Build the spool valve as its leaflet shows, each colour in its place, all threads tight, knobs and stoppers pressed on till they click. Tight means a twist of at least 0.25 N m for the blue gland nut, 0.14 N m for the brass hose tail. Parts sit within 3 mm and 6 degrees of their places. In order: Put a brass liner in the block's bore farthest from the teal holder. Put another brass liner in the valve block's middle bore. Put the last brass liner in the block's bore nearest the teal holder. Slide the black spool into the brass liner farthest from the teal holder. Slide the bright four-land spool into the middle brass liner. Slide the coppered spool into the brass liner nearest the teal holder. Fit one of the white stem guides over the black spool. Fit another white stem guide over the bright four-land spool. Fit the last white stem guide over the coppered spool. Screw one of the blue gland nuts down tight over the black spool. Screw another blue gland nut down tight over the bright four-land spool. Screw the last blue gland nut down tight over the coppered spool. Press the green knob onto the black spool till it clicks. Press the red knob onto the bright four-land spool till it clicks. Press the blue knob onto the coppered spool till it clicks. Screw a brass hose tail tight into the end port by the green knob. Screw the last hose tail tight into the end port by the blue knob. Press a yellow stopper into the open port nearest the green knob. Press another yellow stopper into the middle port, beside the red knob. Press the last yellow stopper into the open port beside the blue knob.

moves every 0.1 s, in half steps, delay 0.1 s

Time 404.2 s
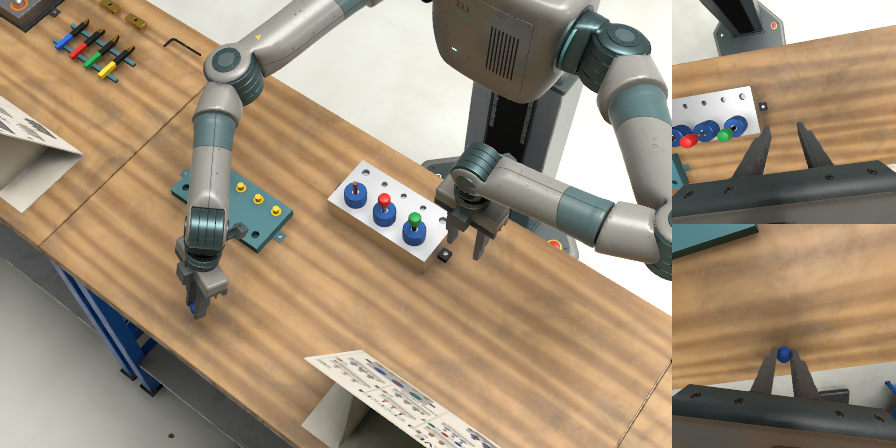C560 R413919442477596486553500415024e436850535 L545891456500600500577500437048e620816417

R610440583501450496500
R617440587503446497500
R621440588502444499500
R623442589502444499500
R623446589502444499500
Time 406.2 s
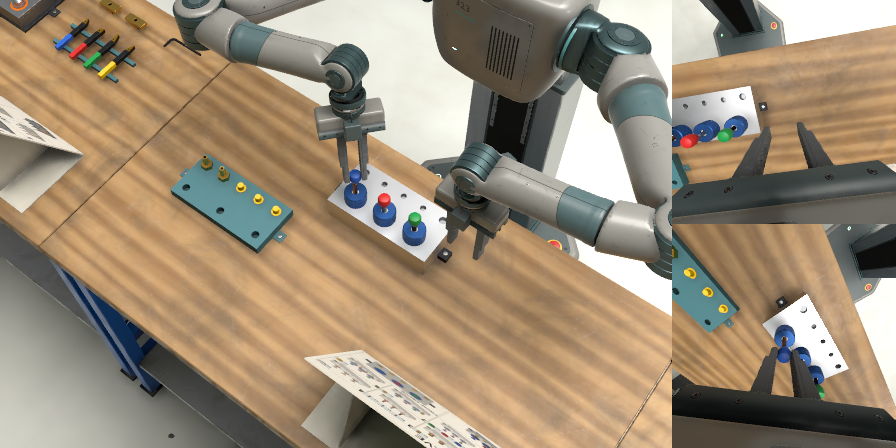C560 R493891498504597475599500516024e421839561 L545891456500600500577500437048e620816417

hold
R501500502
R501504502
R501510502
R502512501
R502512501
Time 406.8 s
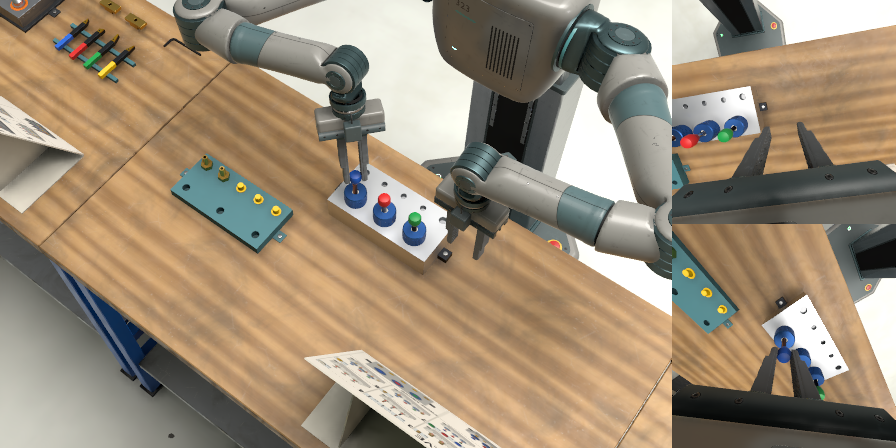C560 R493893498504597475599500516024e421839562 L545891456500600500577500437048e620816417

R501510502
R501510502
R501512502
R501514502
R501512502
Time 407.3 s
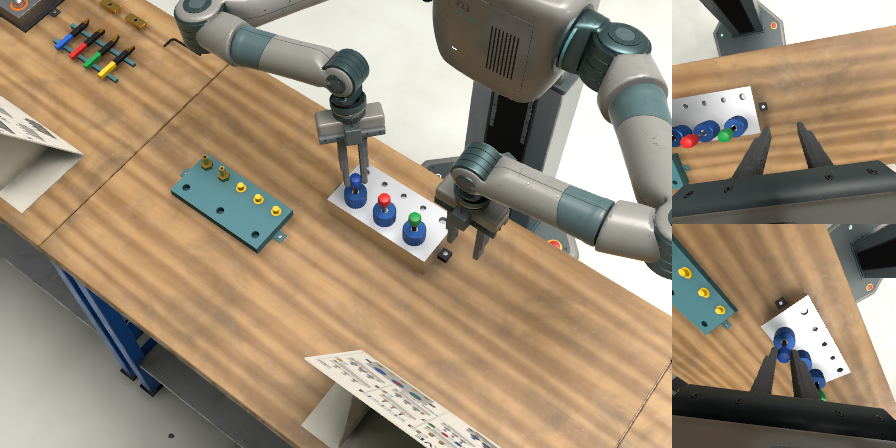C560 R493895498504597475599500516024e421841562 L545891456500600500577500437048e620816417

R501510502
R501512502
R501514502
R499498502500500500500
R501498502
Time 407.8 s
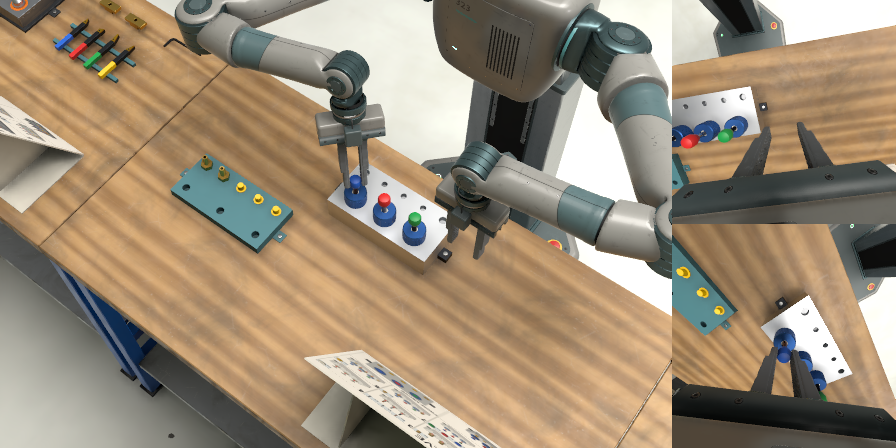C560 R493896498504596474599500516024e421843562 L546891457500600500577500437048e620816417

hold
hold
hold
hold
R501498502500500500515 L502496501
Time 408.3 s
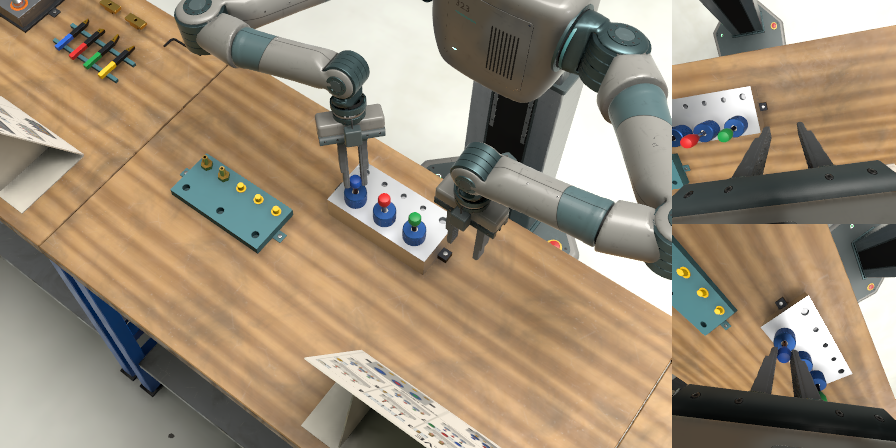C560 R493896498504596474599500516024e421843562 L545891456500600500577500437048e620816417

R501498502501500498514 L499480496
R501494502 L497462487
R501476502500500500500 L494438467
R499458504 L489424447
R493450504 L486422422
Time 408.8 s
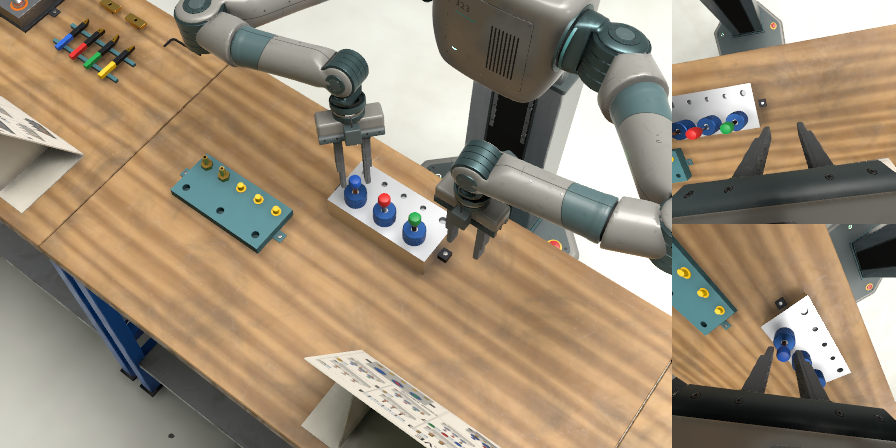C560 R493894498504597474599500516038e421842562 L545884453500600500577500437048e621813418

R477456510502504501500 L482434404e513478506
R443468520504514501500 L482464398
R407480531508524500503 L484492405
R375490541513538499500 L488516430
R357496549515548500493 L492526459
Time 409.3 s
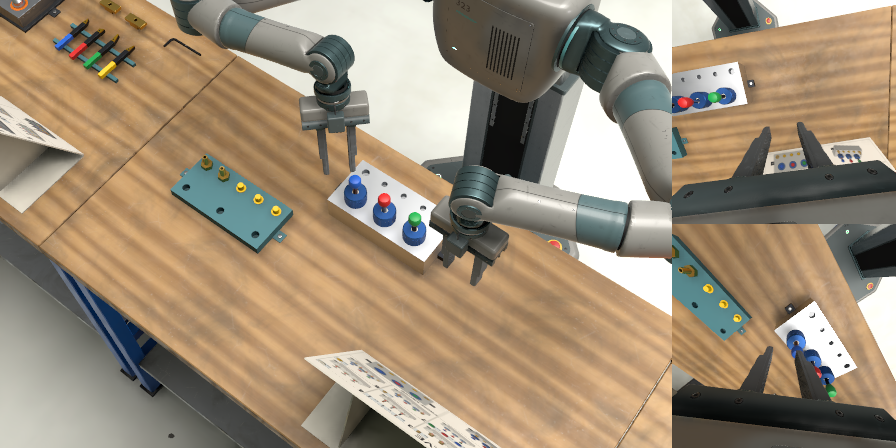C560 R483887501502597477600500507041e419836569 L541875433500600501577500437048e624810419

R349506553516554500500 L497520481
R347516552517556498500e485498604
R352536551518556496500 L500502500e496502499
R357556549516556496500 Le496500499
R361570548516556496500
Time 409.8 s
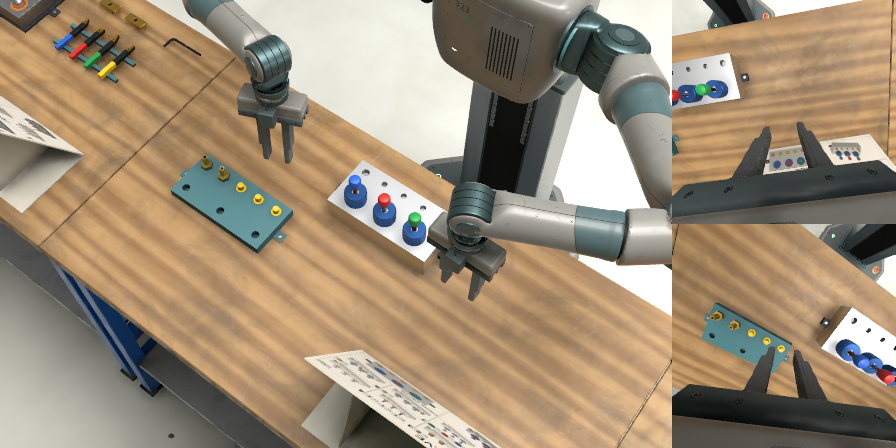C560 R451891512498599489595499468034e415836592 L540878429500600500577500437048e624813418

R364578544516554496503 L501502502500498500500
R375576541514548495500
R393570536509538496497
R425560525506526500500
R457546515
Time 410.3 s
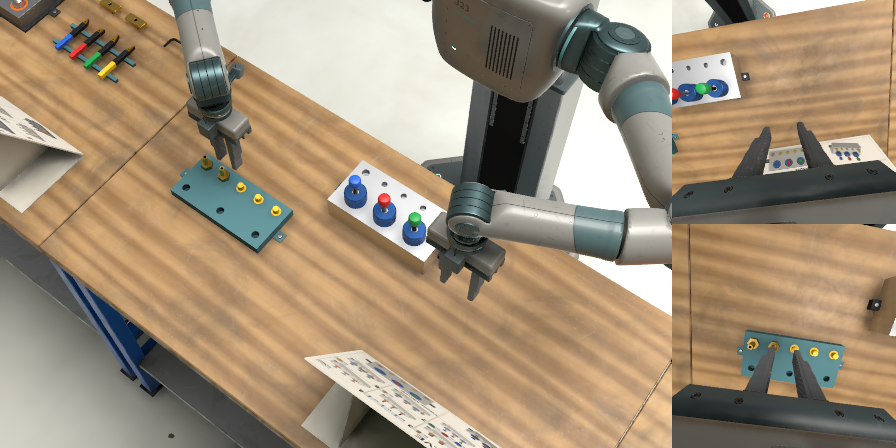C560 R424906521501600500578499437032e415841605 L540878429500600500578500437048e624813418

R483528508
R495514503
hold
hold
hold
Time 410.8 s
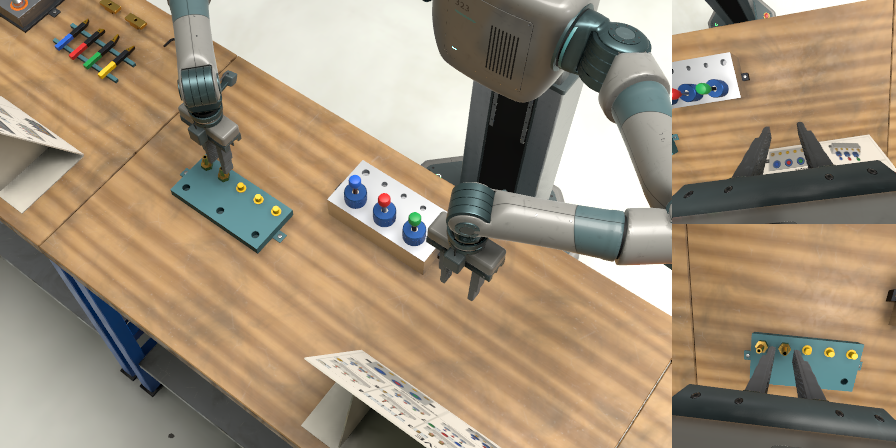C560 R420912522500600501576501435032e415844607 L540878429500600500578500437048e624813418

hold
hold
R504498499 L502498501
L504498499
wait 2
R502498501
L501498502
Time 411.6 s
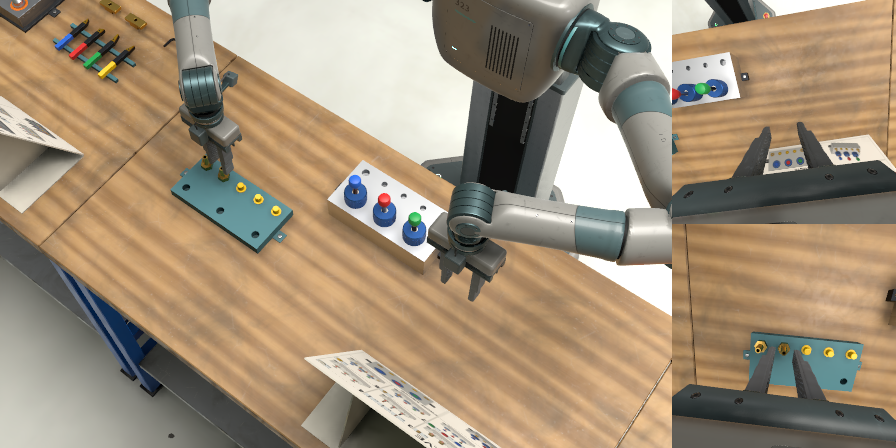C560 R421912522500600501576501435032e415844607 L540878429500600500578500437048e624813418

hold
R502500501
R502512501
R500526500
R500538500
R500538500
R502526501498500499500
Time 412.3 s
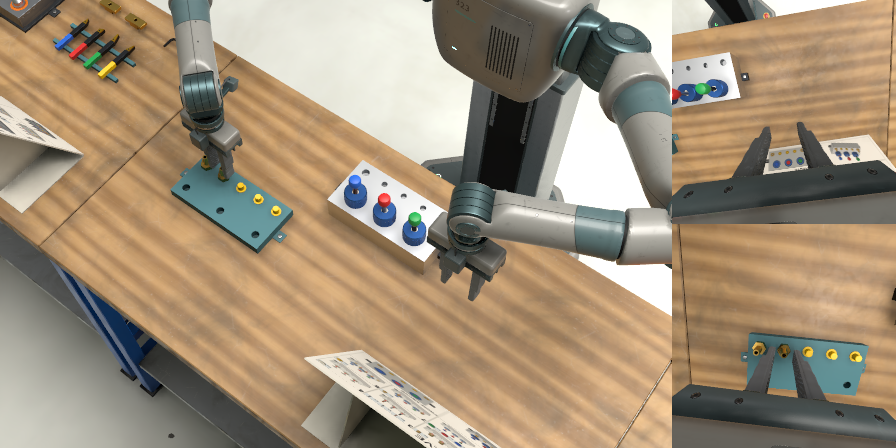C560 R421916522500600501576501435032e415845606 L540878429500600500578500437048e624813418

R502514501498500499468
hold
R502502501
hold
hold
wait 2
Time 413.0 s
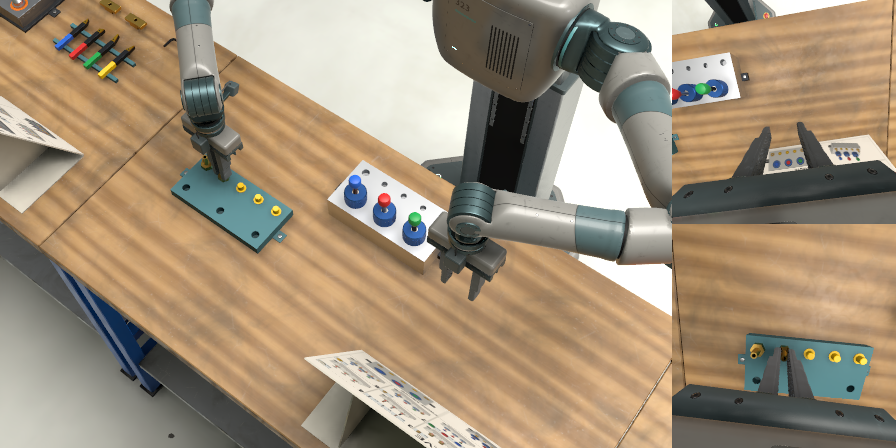C560 R420919521500600500576500435012e416847606 L540878429500600500578500437048e624813418

R501482502
R504464501
R515452500
R533452499500496500500
R566456495500490500500
R598456491500482500500
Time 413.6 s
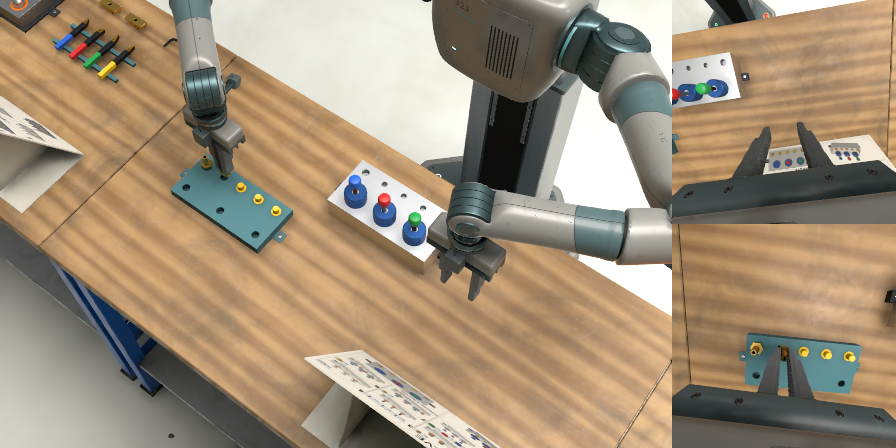C560 R423912521500600500576500435012e415845606 L540878429500600500578500437048e624813418

R627458488500470500500
R642458488500460500500
R650458488501454498500e499488427
R652460489501452498500e503486410
R656462490501452498500e506486398
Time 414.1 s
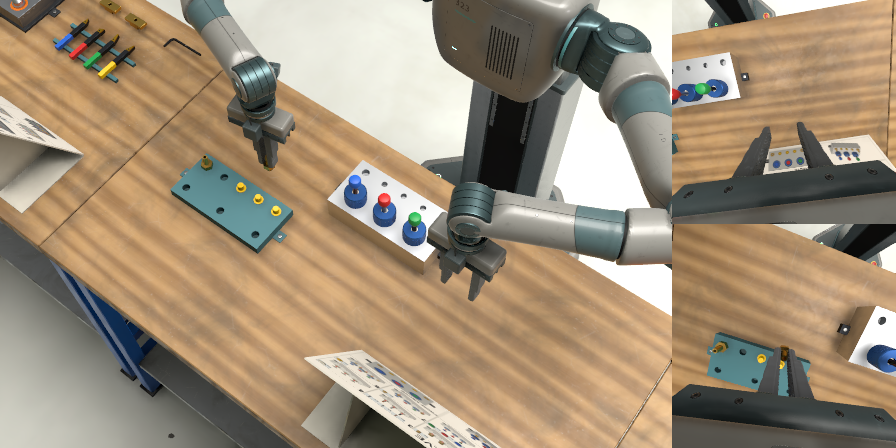C560 R450904518499600499590500456012e415843597 L540878429500600500578500437048e624813418

R656466490501452498500e512488387
R656468490501452498500
R655472486501450498500
R657478478501450498500
R655486469501452498500
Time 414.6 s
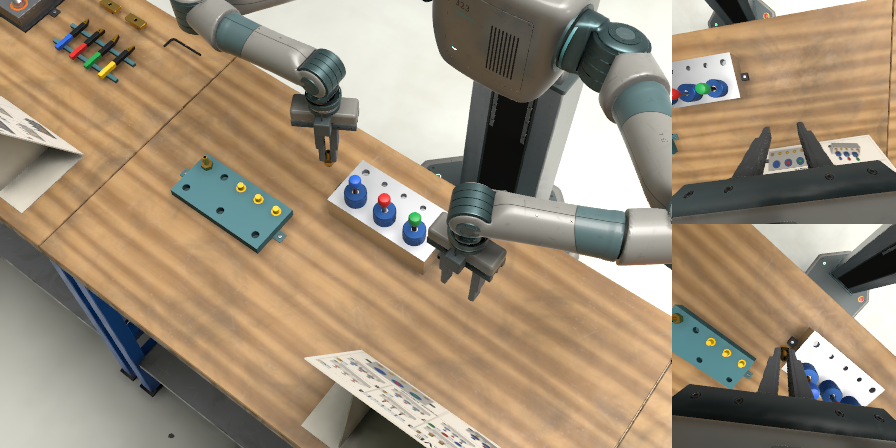C560 R483897515500600499600500490012e418840573 L540878429500600500578500437048e624813418

R651494455501452498500
R644500441500452500500e584500340
R639506429500452500500e597504348
R635508422500454500500e606506359
R630514417501456498500e606510375
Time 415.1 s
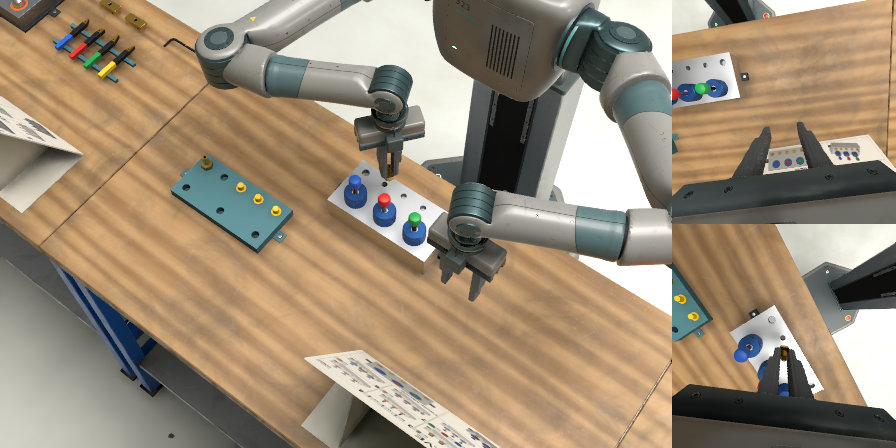C560 R513897503500600500597500526012e434839537 L540878429500600500578500437048e624812418

R622516415499458498500
R605520425498468499500
R584520440498480499500
R553524463
R526526480
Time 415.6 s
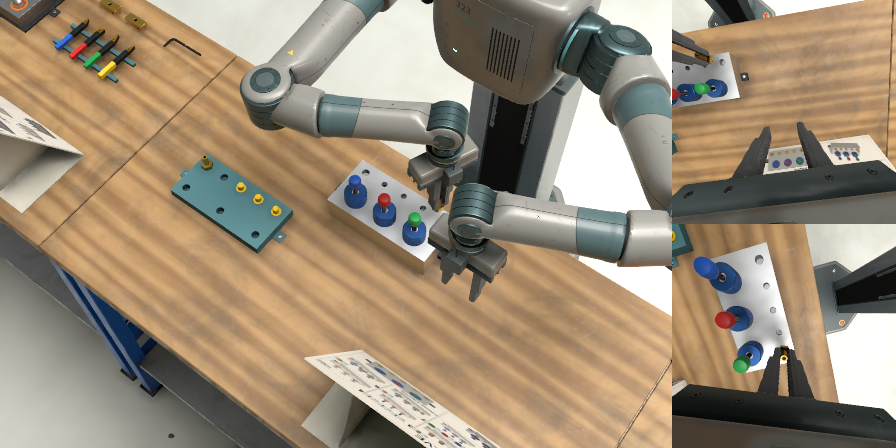C560 R536901486500600501588500548012e456841514 L540878429500600500578500437048e624813418

R508520492
hold
R499502502498500499500
hold
hold
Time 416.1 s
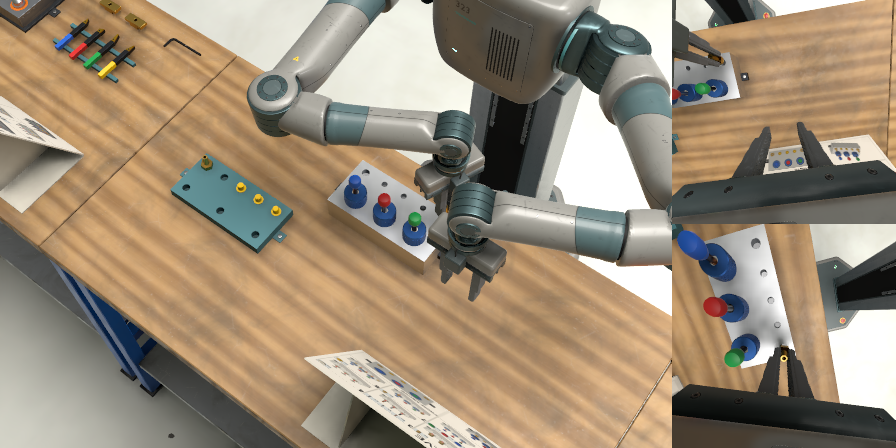C560 R538904484500600500587500549012e459844512 L540878429500600500578500437048e624813418

hold
hold
hold
hold
R498498506
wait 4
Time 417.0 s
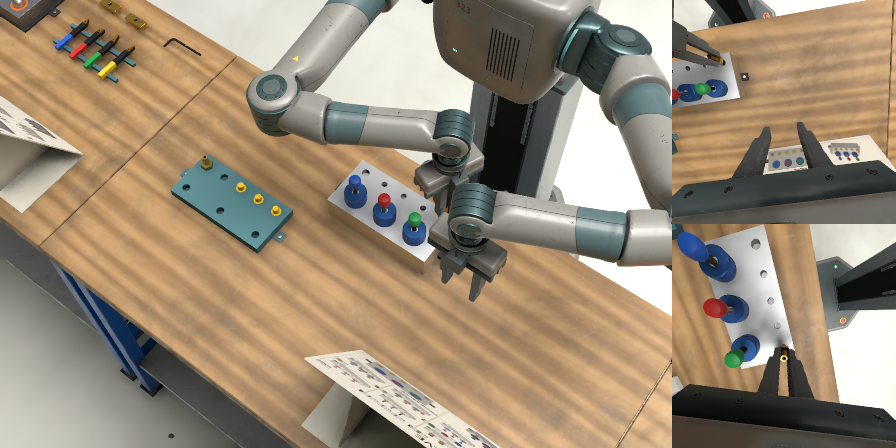C560 R538904485500600500587500549012e458844512 L540878429500600500578500437048e624813418

R499502502
R497506503
R497510503
R497510503
R499510504
R499510504
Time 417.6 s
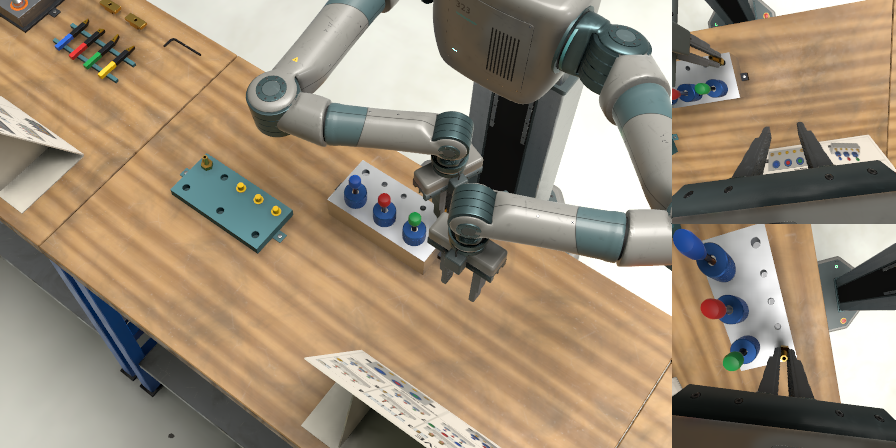C560 R538906485500600500587500549012e458845512 L540878429500600500578500437048e624813418

R499510502
R499510502
R499498504
R499494504
hold
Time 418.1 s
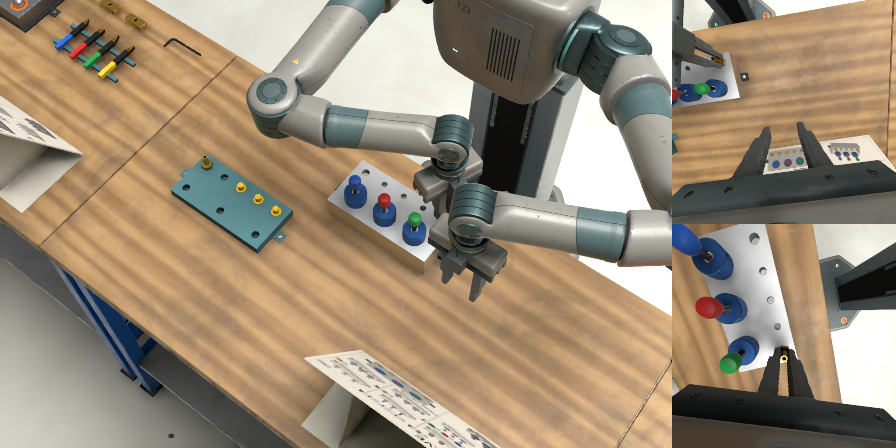C560 R538908485500600500587500549012e458846512 L540878429500600500578500437048e624813418

hold
hold
hold
R499500504500546500500
R501504504502592501500
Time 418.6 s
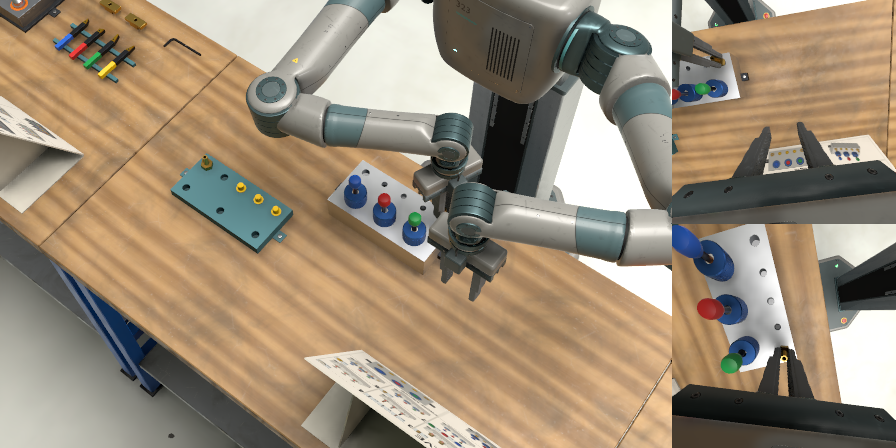C560 R538907485500600500588500548012e458846512 L540878429500600500578500437048e624813418

R501504504502626501500
R500504506502636501500
R500500506499640502500
R500500506499642502500
R500500506500642500500
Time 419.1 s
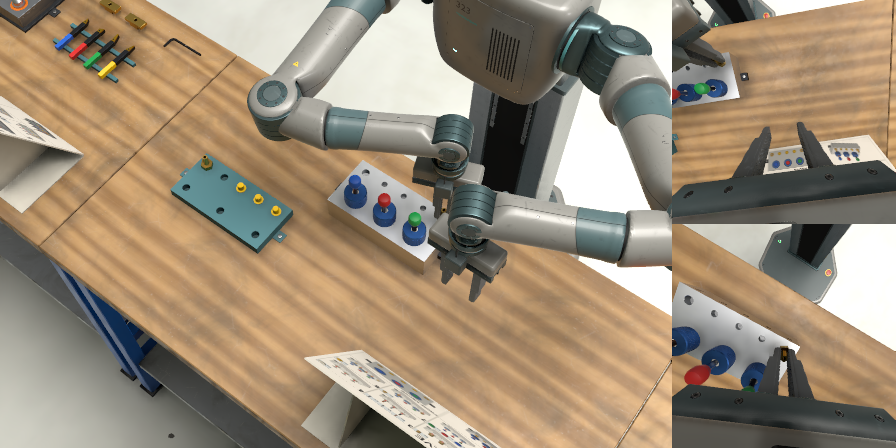C560 R538908485500600500592500460012e458848512 L540878429500600500578500437048e624813418

R500500506500640500500
R500500506500640500500
R500500506500640500500
R500500506501642498500
R500500506501642498500
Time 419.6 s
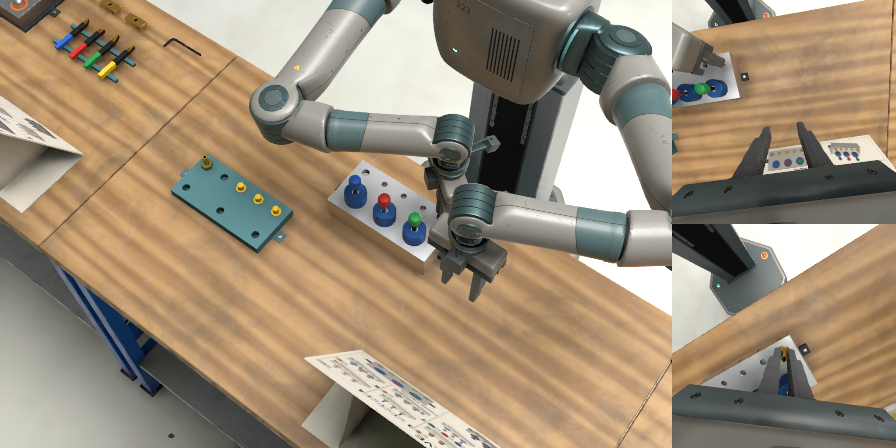C560 R538908485500600500513500401012e459851512 L540878429500600500578500437048e624813418

R500500506500642500500
R500500506500644500500
R500500506500646500500e505530503
R500500506500648500500
R500500506500648500500
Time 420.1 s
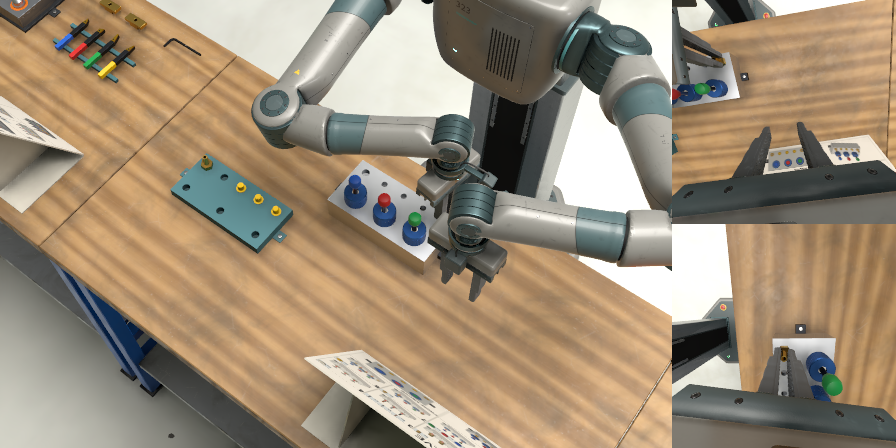C560 R538908485500600500420500440012e460855513 L540878429500600500578500437048e624813418

R500500506500648500500
R500500506500648500500
R500500506500648500500
R500500506500648500500
R500500506500648500500
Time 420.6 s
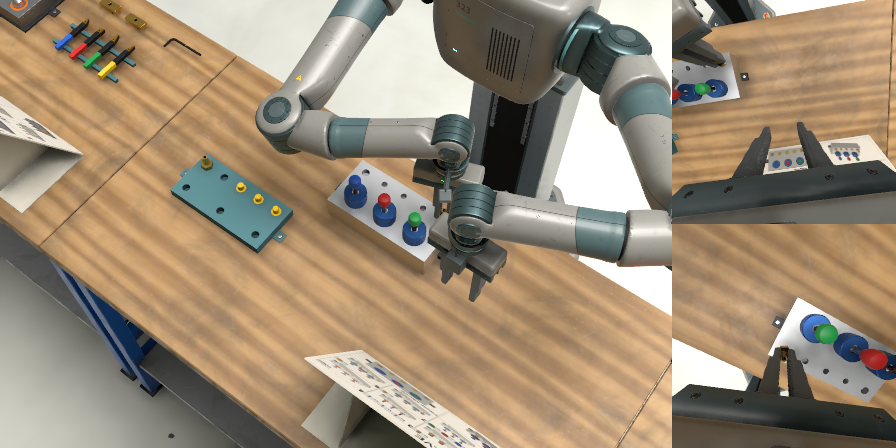C560 R538908485500600500410500543012e461861513 L540878429500600500578500437048e624813418

R500500506501648498500
R500500506501650498500
R500498506501604498500e498500501
R500498506502512501500e475418491
R500500506502424501515e467344485
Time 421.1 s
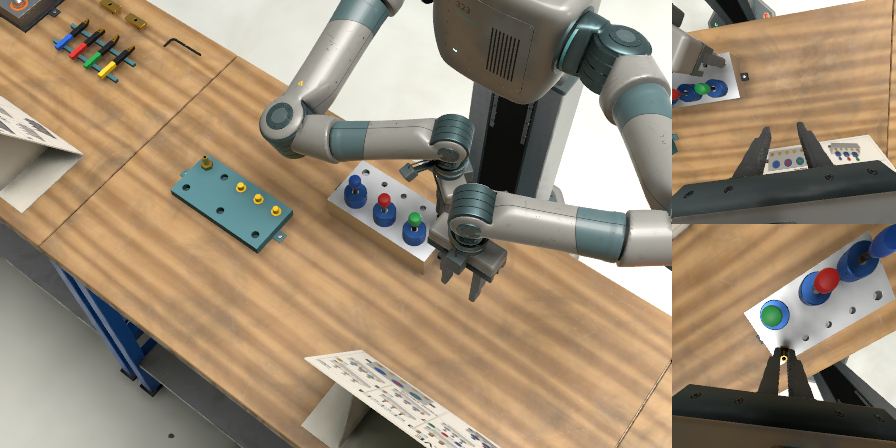C560 R538908485500600499483501598012e463866514 L540878429500600500578500437048e624813418

R500500506502374501509e472350488
R499498504500358500500
R499496504501354498500
R499498502501354498500
R499498502501356498500
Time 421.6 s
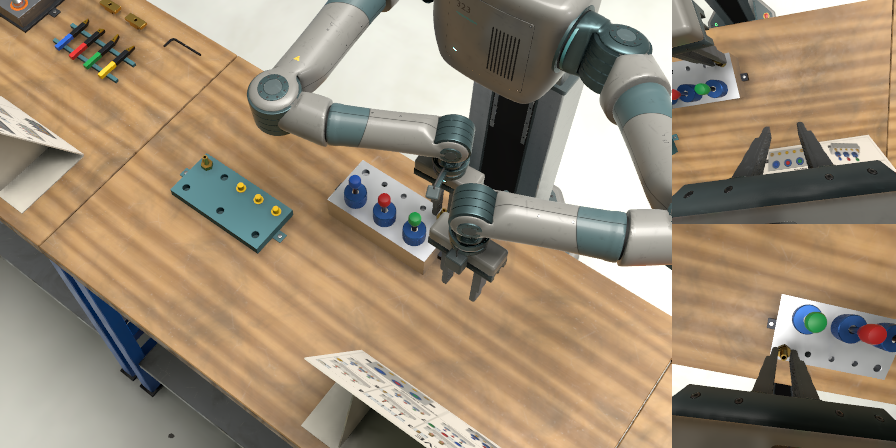C560 R538908485500600500412500548021e458844512 L540878429500600500578500437048e624813418

R499498502500356500500
R499498504500356500500
R499498504500354500500
R499498504501354498500
R499498504501354498500
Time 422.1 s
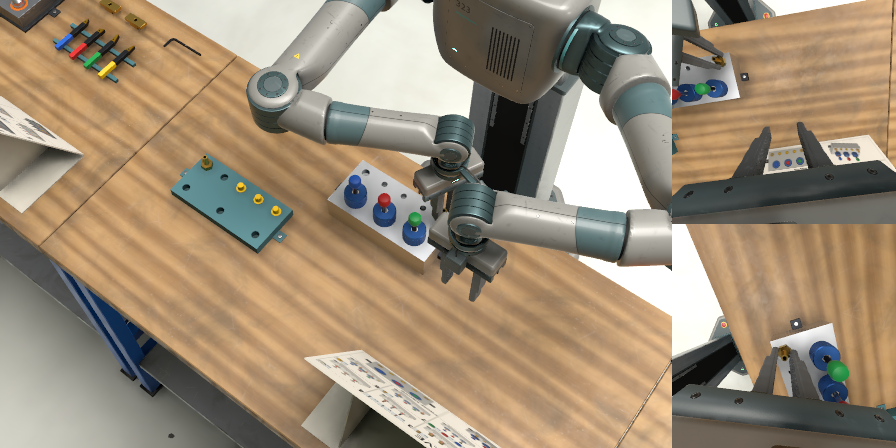C560 R538908485499600500415500447021e458841512 L540878429500600500578500437048e624813418

R499498504501354498500
R499498502500354500500e496486501
R501498502500356500500
R501498502500356500500
R501498502500354500500
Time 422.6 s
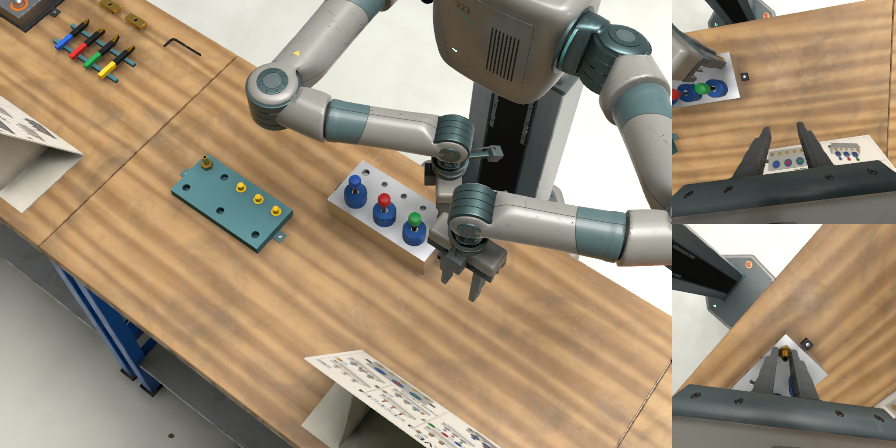C560 R538908485500600500506500400021e458839512 L540878429500600500578500437048e624813418

R499498504501354498500
R499498504501354498500
R499500504500356500500
R499500502500354500500
R499498502500354500500
